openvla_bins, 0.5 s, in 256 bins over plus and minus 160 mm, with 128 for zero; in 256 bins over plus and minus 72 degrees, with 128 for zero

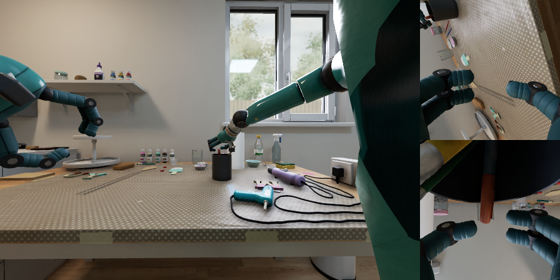R 38 45 719, -36 54 76, -90 -1 -43, 31, tips 0 -23 130, 12 25 130, -12 25 130. L -236 8 255, 20 59 78, -41 77 -48, 34, tips 0 26 130, 12 -25 130, -12 -25 130. Camera 192, 0 -100 -1

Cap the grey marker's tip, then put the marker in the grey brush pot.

131 75 120 128 128 128 69 128 128 128 128 126 128 128 126 128 128 128 128 128 128 128 69 128 128 128 128 128 128 128 128 128
